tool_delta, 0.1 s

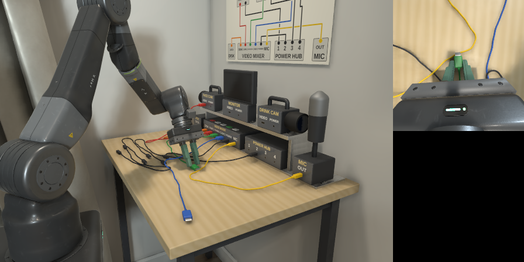R -21 354 882, 24 89 -39, -85 0 -53, 20. Base. Camera 375, -1 27 96, 100 3 0

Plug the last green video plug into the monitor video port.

R512499477501500499481 B500500500
